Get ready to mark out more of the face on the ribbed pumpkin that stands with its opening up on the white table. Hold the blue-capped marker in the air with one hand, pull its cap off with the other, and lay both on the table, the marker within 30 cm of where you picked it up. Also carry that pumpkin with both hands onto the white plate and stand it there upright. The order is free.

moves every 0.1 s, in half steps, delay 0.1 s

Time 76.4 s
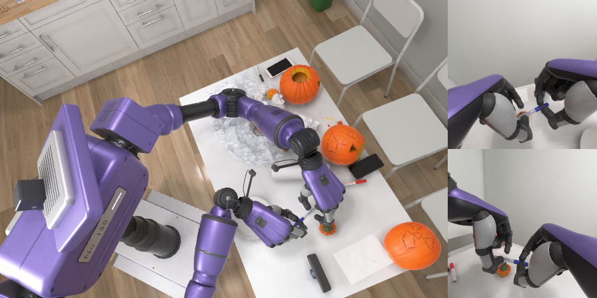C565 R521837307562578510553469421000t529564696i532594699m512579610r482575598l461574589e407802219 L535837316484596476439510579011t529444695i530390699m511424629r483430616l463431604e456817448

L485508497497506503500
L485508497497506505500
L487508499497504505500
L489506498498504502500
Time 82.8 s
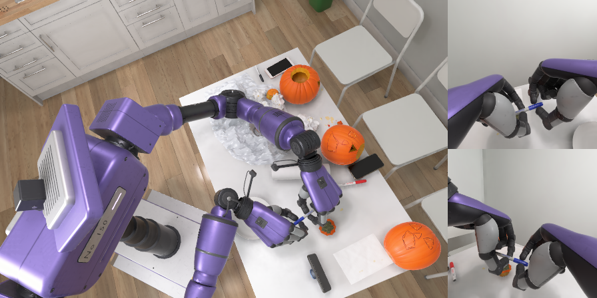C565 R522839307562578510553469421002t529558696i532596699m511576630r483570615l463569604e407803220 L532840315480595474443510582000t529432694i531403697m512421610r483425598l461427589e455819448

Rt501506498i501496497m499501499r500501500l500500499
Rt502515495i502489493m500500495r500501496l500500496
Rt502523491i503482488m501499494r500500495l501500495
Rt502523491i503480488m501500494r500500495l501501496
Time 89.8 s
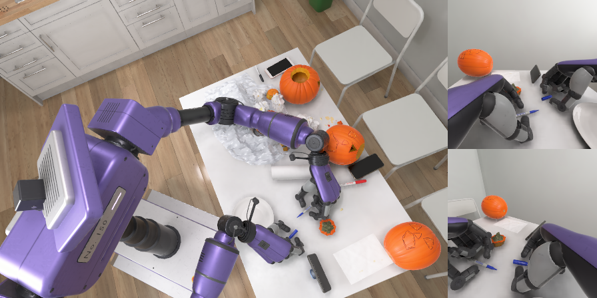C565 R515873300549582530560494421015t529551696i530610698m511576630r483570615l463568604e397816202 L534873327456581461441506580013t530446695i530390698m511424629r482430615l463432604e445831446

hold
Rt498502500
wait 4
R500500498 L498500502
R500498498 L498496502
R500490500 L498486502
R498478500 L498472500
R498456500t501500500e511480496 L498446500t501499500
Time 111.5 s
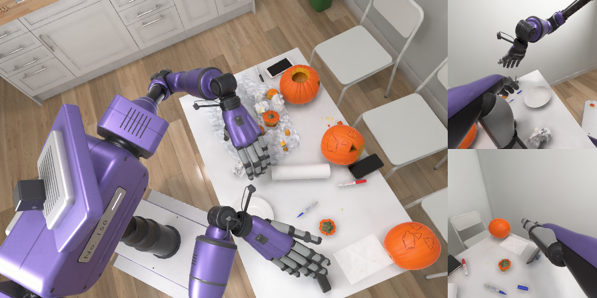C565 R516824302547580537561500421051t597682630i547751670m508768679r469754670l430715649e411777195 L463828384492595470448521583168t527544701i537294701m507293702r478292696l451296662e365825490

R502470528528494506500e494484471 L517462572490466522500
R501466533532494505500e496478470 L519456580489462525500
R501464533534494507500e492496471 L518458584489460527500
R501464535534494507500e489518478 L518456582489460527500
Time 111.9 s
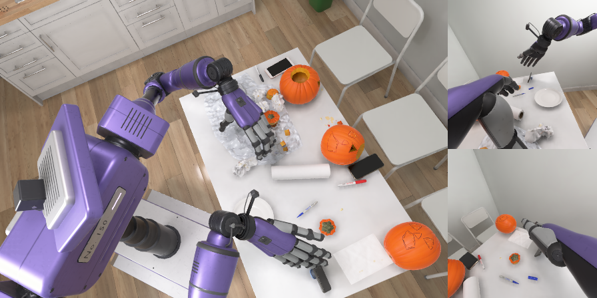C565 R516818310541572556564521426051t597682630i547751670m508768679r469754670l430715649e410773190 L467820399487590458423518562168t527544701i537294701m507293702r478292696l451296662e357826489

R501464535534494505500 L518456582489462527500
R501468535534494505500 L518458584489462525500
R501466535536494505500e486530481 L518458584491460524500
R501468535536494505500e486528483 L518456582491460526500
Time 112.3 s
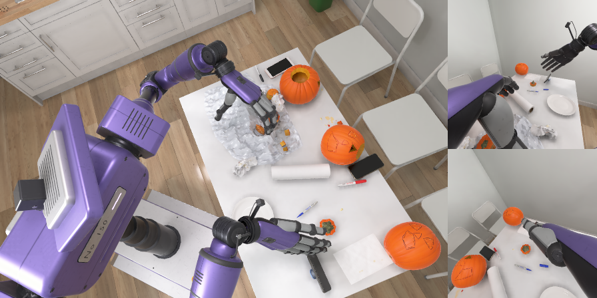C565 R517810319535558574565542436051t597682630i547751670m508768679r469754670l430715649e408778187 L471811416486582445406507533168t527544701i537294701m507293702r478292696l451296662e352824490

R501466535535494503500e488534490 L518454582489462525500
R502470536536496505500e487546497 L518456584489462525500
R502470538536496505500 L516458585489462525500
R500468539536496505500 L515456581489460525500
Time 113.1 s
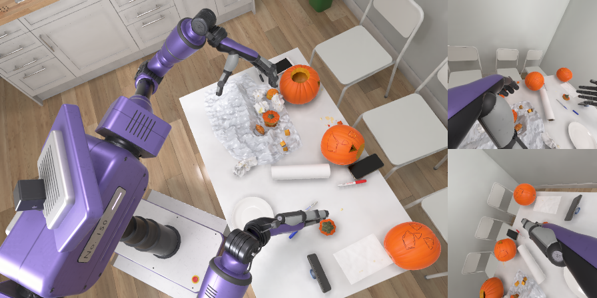C565 R517795337524518595561573471051t597682630i547751670m508768679r469754670l430715649e404793190 L481794449502569427407475475168t527544701i537294701m507293702r478292696l451296662e350812497

R496462550535504509500e506492507 L553502564505462505500
R494464550533504511500e511476502 L564516560512462499500
R494462550531504512500e511472504 L573526556517460494500
R492462551531502512500e514466507 L577530553519460494500
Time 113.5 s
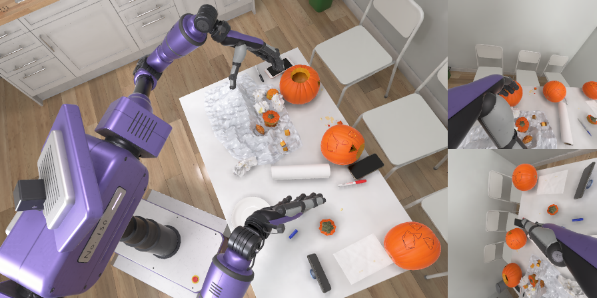C565 R517785348526495597554583490051t597682630i547751670m508768679r469754670l430715649e406790191 L495797463520573435418476448168t527544701i537294701m507293702r478292696l451296662e351807500

R493462553531502512500e515466511 L577532553519460492500
R493464553532502514500e515466515 L577532553519460492500
R491464553530502514500e516468519 L578534551519460492500
R491462553527502513500e515468523 L578530549519460492500
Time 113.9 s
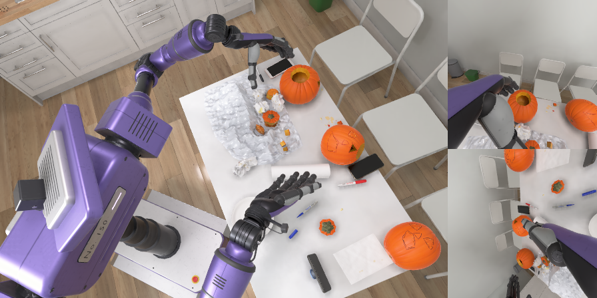C565 R517776359528473592546588512051t597682630i547751670m508768679r469754670l430715649e409784193 L513805476538579452436486425168t527544701i537294701m507293702r478292696l451296662e355804502

R491466553527502513500e513482530 L576530547519460492500
R492468547525502511500e508506535 L566526543517464492500
R490478539519502510500 L554524533515472493500
R492484528514502507500 L538514523511480496500
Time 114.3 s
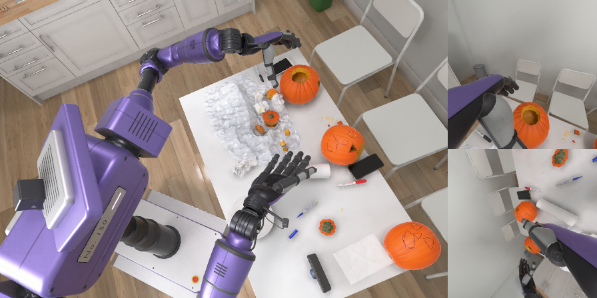C565 R516769368531459586539588528051t597682630i547751670m508768679r469754670l430715649e410785200 L529811486550582472456497410168t527544701i537294701m507293702r478292696l451296662e364799505

R492488520509500504500 L523506513507488496500
R492494510504500501500 L510502508503494497500
hold
hold
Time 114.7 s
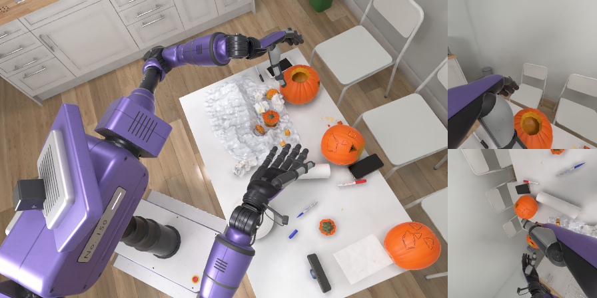C565 R516767370533456584537587532051t597682630i547751670m508768679r469754670l430715649e410789203 L532812488553582478462500408168t527544701i537294701m507293702r478292696l451296662e367798505

R493498504
hold
R493506504e505492497 L498506500e535522492
R495518503e505508495 L498518500e549574473
R496538501e505528495 L500536500e559610459
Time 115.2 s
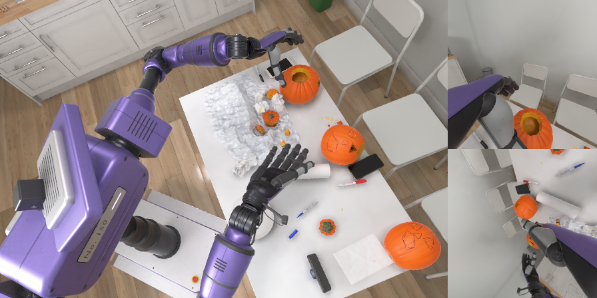C565 R516768370532456584537587532051t597682630i547751670m508768679r469754670l430715649e410790203 L532813488553582478462500408168t527544701i537294701m507293702r478292696l451296662e370806502

R497550503e505542495 L500548500e559622453
R495556503e503552497 L498554500500500500500e557622449
R493552504e503550497 L498552500e552606454
R493544504e505546497 L500546498e545584464
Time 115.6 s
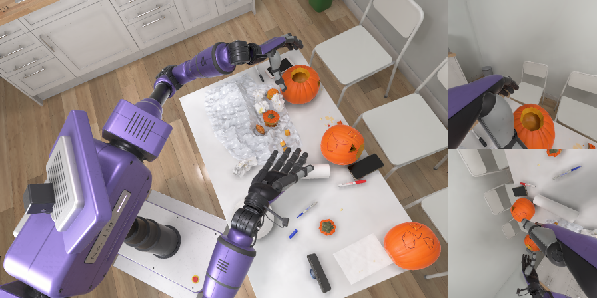C565 R516779370533456584537587531051t597682630i547751670m508768679r469754670l430715649e411802203 L532824489552582479462500408168t527544701i537294701m507293702r478292696l451296662e377833491

R493536504e505542497 L498538498e543572472
R492538502e505544497 L496538501e543572470
R494542501e505548497 L498542500e544572468
R497542503e506548499 L500542500e544572468
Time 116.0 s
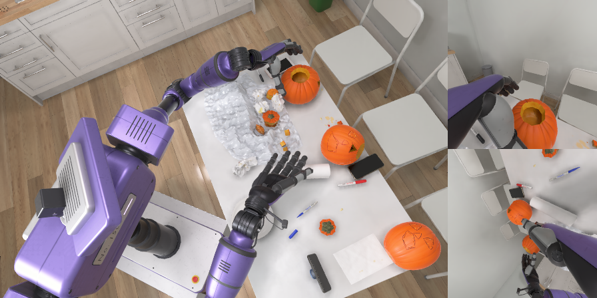C565 R516788370533456584537587531051t597682630i547751670m508768679r469754670l430715649e411814203 L532833489553582479462500408168t527544701i537294701m507293702r478292696l451296662e382851484

R495540503e506548499 L500538500e547574463
R493534504e506546499 L498534500e552574458
R496504509e505486495 L501526506499498504500
R503518505
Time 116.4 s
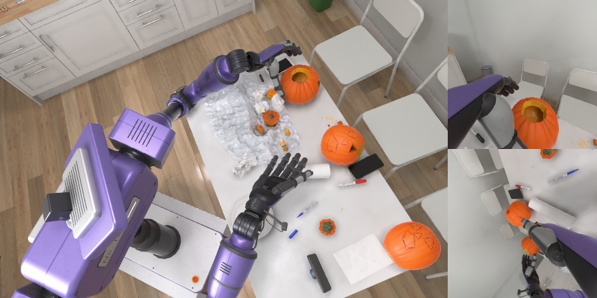C565 R516789370532455584538587532051t597682630i547751670m508768679r469754670l430715649e412816204 L530832489554581479461502408168t527543701i537294701m507293702r478292696l451296662e383855481

L519554494498498509500
hold
R493504508 L550596483497496515500
L503510503500500500500e516490507
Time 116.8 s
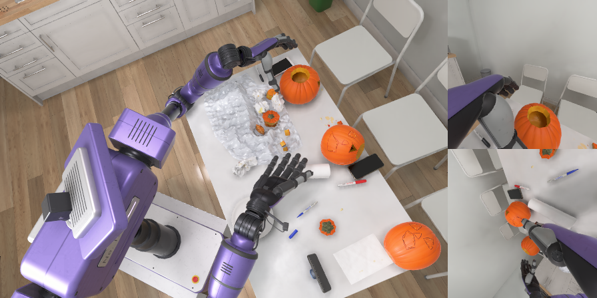C565 R516791369532455583538587532051t597682630i547751670m508768679r469754670l430715649e411817203 L525825492557579479460505408168t527544701i537294701m507293702r478292696l451296662e383855481

hold
R491496504 L448408523e497496503
R491494508498500500500 L502512502500500502500e514490507
hold
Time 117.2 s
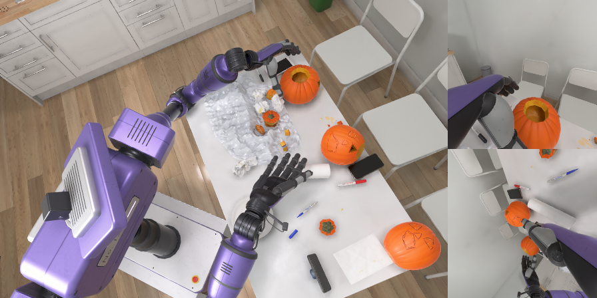C565 R516792369532455583537587532051t597682630i547751669m508768679r469754670l430715649e411817203 L528832490554582479460502408168t527544701i537294701m507293702r478292696l451296662e382855481

R495500507 L512528499499500504500
L495500505500500500500e507484513
L493490506e509492506
hold
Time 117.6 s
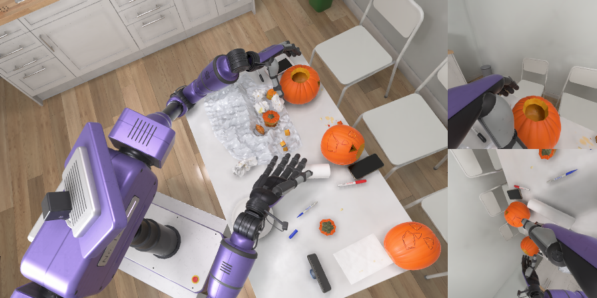C565 R517793370533457584537588531051t597682630i547751669m508768679r469754670l430715649e411817203 L529833490553582479460502408168t527544701i537294701m507293702r478292696l451296662e382855482

L500498498e513490505
Le500474520
Le491462533
Le488456537
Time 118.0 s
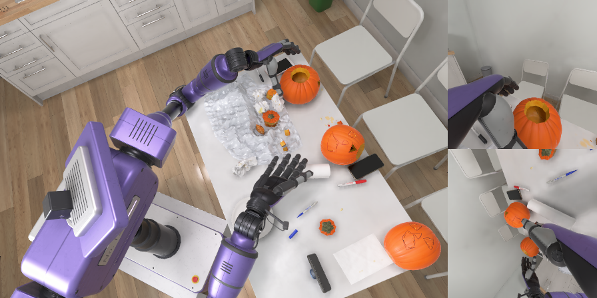C565 R517792370532456584537587531051t597682630i547751670m508768679r469754670l430715649e411816203 L529833490553582479460502408168t527544701i537294701m507293702r478292696l451296662e380852485

Le489454537
Le489454535
Le491454533
Le493452532
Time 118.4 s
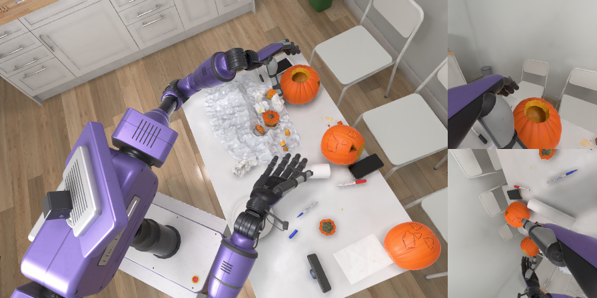C565 R517792370532456584537587531051t597682630i547751670m508768679r469754670l430715649e411816203 L529832490553582479460502408168t527544701i537294701m507293702r478292696l451296662e374844491

Le495452532
Le496452531
Le498450531
Le498446531
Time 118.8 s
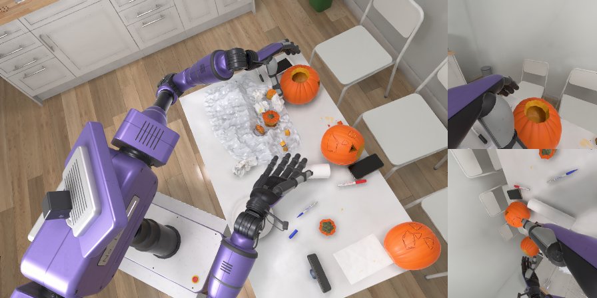C565 R517792370532456584537587531051t597682630i547751670m508768679r469754670l430715649e411817203 L529832490553582479460502408168t527544701i537294701m507293702r478292696l451296662e370836496

Le500448529
Le502450526
Le503448526
Le505446525
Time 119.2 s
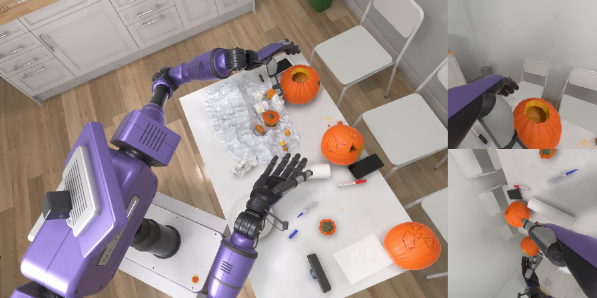C565 R517792370532456584537587531051t597682630i547751670m508768679r469754670l430715649e411817203 L529832490553582479460502408168t527544701i537294701m507293702r478292696l451296662e365827501

Le507448525
Le512458520
hold
hold
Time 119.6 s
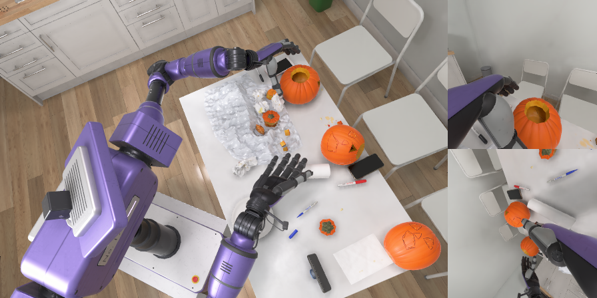C565 R517792370533456584537587531051t597682630i547751670m508768679r469754670l430715649e411817203 L529832490553582479460502408168t527544701i537294701m507293702r478292696l451296662e363821504

hold
hold
L500506500
L503514497
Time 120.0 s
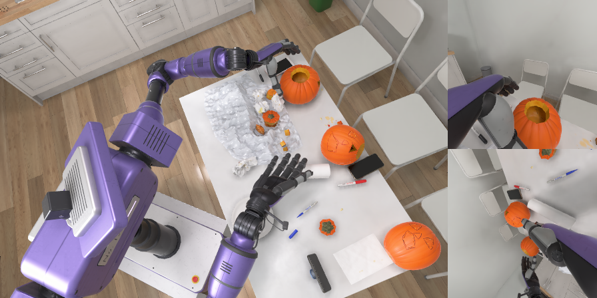C565 R517792370533456584537587531051t597682630i547751670m508768679r469754670l430715649e411817203 L529832490554582479460502408168t527544701i537294701m507293702r478292696l451296662e363821503

L511528494498498500500
L518540490e534486507
L524550489498498500500e536486507
L526554488e540488506
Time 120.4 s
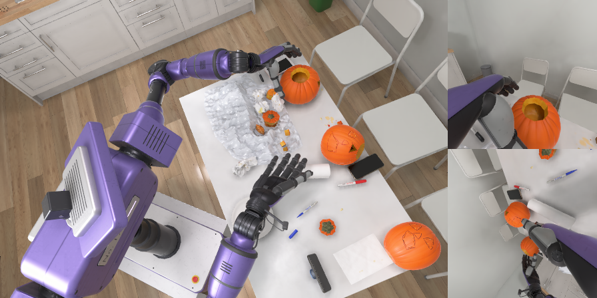C565 R517792370533456584537587531051t597682630i547751670m508768679r469754670l430715649e411817203 L532840489553582479461501408168t527544701i537294701m507293702r478292696l451296662e365821504

L526550488498500500500e542490505
L526546488e542492505
L522538489e542492503
L518532490500498498500e540490504
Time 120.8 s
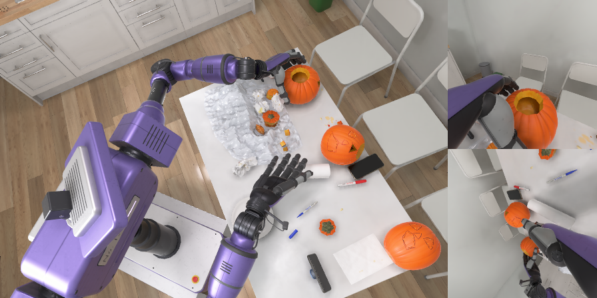C565 R517792370533456584537587531051t597682630i547751670m508768679r469754670l430715649e411817203 L538851486552582477461500408168t527544701i537294701m507293702r478292696l451296662e369821504

L515524493
L511518494
L507510496
L502506498
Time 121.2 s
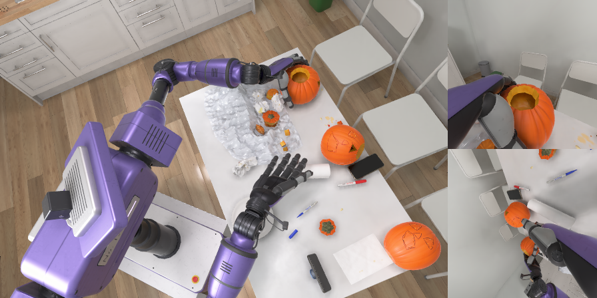C565 R517792370533456584537587531051t597682630i547751670m508768679r469754670l430715649e411817203 L542856484553582478461500408168t526544701i537294701m507293702r478292696l451296662e371821504

R495500503 L500506500
hold
hold
hold
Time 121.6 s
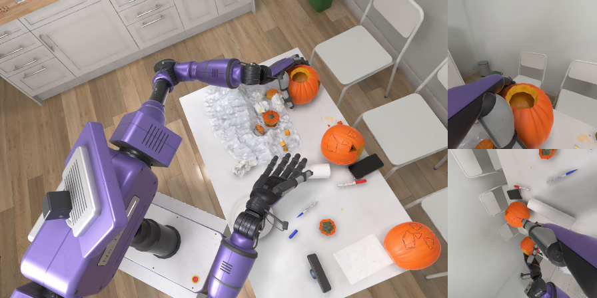C565 R517792370532456584537587531051t597682630i547751670m508768679r469754670l430715649e411817203 L542856484553582477461500408168t526544701i537294701m507293702r478292696l451296662e372821504

Li500505505m500505505r500506505l500506505
hold
Li500505504r500506505
Li500501500m500505504r500506504l500502502
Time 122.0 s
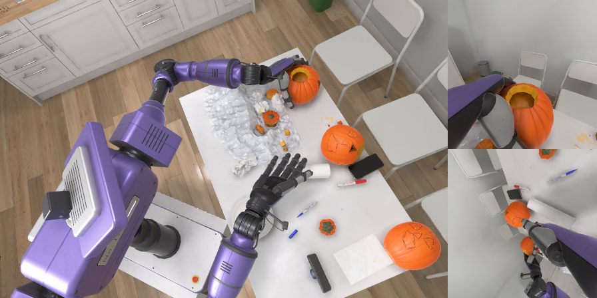C565 R517792370532456584537587531051t597682630i547751670m508768679r469754670l430715649e411817203 L542856484553582478462500408168t526544701i537296705m508297706r478297701l451301667e372821504

L500504500m499505504r500505504
Lm499505504r500505504l500503502
Lm500501500r500502502l500505504
Lt500495502i500504501m500501499
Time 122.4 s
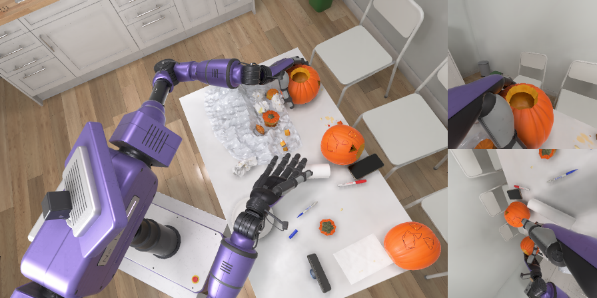C565 R517792370533456584537587531051t597682630i547751670m508768679r469754670l430715649e411817203 L542856484553582478462500408168t526544701i537296704m507301710r478304706l451304669e372821504

Li500504502
hold
Lm500502501
hold
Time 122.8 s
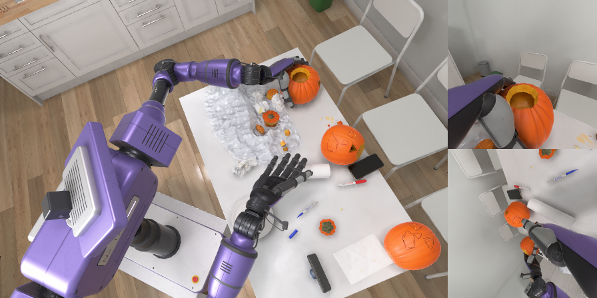C565 R517792370533456584537587531051t597682630i547751670m508768679r469754670l430715649e411817203 L542856484553582478462500408168t526539703i537298705m507301709r478304706l451307672e371821504

hold
hold
hold
hold
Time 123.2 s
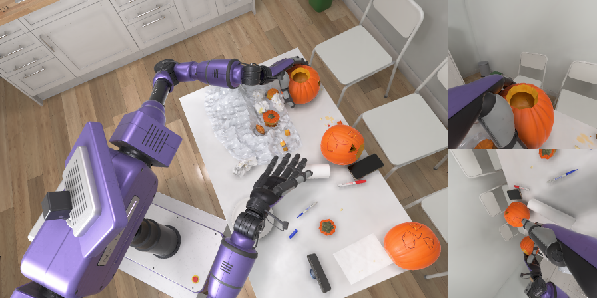C565 R517792370533456584537587531051t597682630i547751670m508768679r469754670l430715649e411817203 L542856484553582478462500408168t526539703i537298705m507302709r478304706l451307672e372821504

Li500502501m500501500
Li499500500m499500500
Lt499502499i500498499m500498499r500498499l500498499
Lt499504498i500497497m500497497r500497498l500497497
